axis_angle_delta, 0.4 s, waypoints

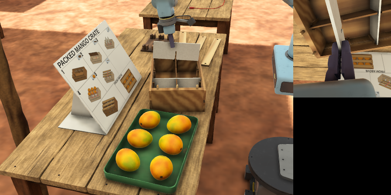R 601 202 189, -17 -3 -99, -22 98 0, 3. Camera 348 1374 708, 25 -80 -54, -96 -28 -4

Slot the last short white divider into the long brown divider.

position: 0.3 0.1 -5.7; rotation: -0.28 0.96 0.00 5.0; gripper: 0.0
